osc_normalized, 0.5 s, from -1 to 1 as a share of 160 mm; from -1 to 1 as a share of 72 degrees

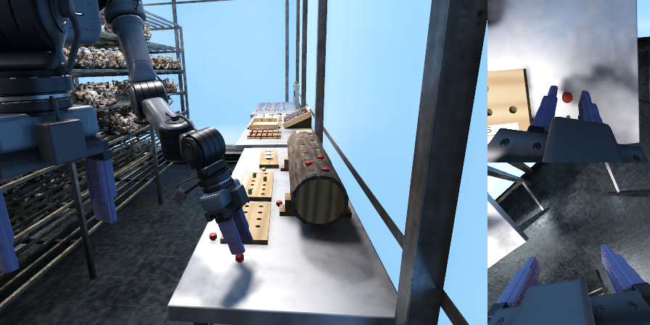R 547 -304 232, 0 0 -100, 0 -100 0, 94. L 556 30 46, 34 5 -94, 15 -99 0, 34. Base. Camera 860 -460 381, -49 83 -28, 86 50 -4

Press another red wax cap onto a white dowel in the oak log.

[0.000, 0.000, 0.000, 0.000, 0.000, 0.000, -1.00, 0.005, 0.002, -0.112, 0.000, 0.000, 0.000, 0.27, 0.000, 0.000, 0.000]
